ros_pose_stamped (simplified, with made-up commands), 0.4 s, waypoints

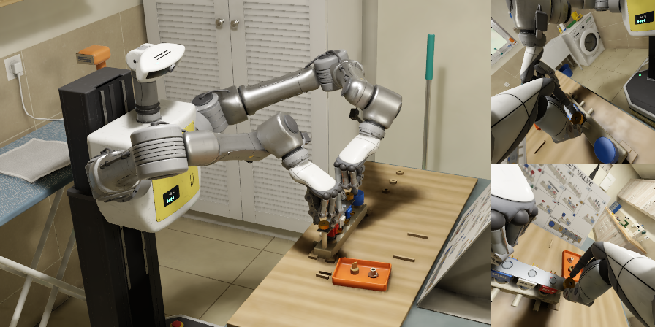R 599 -98 109, 3 -2 -100, 97 -23 4, 15, tips 15 28 135, 17 70 135, 7 48 68, -11 46 60. L 597 58 109, -1 -2 -100, 30 95 -2, 14, tips 15 -30 134, 16 -71 136, 7 -49 67, -11 -46 61. Base. Camera 1184 -1476 954, -45 79 -42, 88 47 -6
right_pose: {position: {x: 0.5995, y: -0.0981, z: 0.1093}, orientation: {x: 0.784, y: 0.620, z: 0.007, w: 0.018}}
right_gripper: {position: 0.0146}
right_thumb: {thumb_x: 0.0148, thumb_y: 0.0282, thumb_z: 0.1348}
right_index: {index_x: 0.0170, index_y: 0.0697, index_z: 0.1352}
right_middle: {middle_x: 0.0073, middle_y: 0.0484, middle_z: 0.0677}
right_ring: {ring_x: -0.0107, ring_y: 0.0463, ring_z: 0.0600}
left_pose: {position: {x: 0.5974, y: 0.0575, z: 0.1092}, orientation: {x: -0.154, y: -0.988, z: 0.010, w: 0.004}}
left_gripper: {position: 0.0138}
left_thumb: {thumb_x: 0.0151, thumb_y: -0.0296, thumb_z: 0.1340}
left_index: {index_x: 0.0164, index_y: -0.0705, index_z: 0.1356}
left_middle: {middle_x: 0.0074, middle_y: -0.0487, middle_z: 0.0674}
left_ring: {ring_x: -0.0108, ring_y: -0.0462, ring_z: 0.0606}
base: {forward: 0.0000, left: 0.0000, turn_left: 0.000}

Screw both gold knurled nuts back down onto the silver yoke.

right_pose: {position: {x: 0.5981, y: -0.0990, z: 0.1103}, orientation: {x: 0.471, y: 0.882, z: 0.015, w: 0.008}}
right_gripper: {position: 0.0163}
right_thumb: {thumb_x: 0.0146, thumb_y: 0.0276, thumb_z: 0.1338}
right_index: {index_x: 0.0159, index_y: 0.0726, index_z: 0.1352}
right_middle: {middle_x: 0.0073, middle_y: 0.0464, middle_z: 0.0747}
right_ring: {ring_x: -0.0107, ring_y: 0.0452, ring_z: 0.0660}
left_pose: {position: {x: 0.5979, y: 0.0573, z: 0.1108}, orientation: {x: 0.253, y: -0.967, z: 0.019, w: -0.005}}
left_gripper: {position: 0.0167}
left_thumb: {thumb_x: 0.0153, thumb_y: -0.0276, thumb_z: 0.1340}
left_index: {index_x: 0.0165, index_y: -0.0735, index_z: 0.1353}
left_middle: {middle_x: 0.0074, middle_y: -0.0477, middle_z: 0.0734}
left_ring: {ring_x: -0.0108, ring_y: -0.0432, ring_z: 0.0676}
base: {forward: 0.0000, left: 0.0001, turn_left: 0.000}
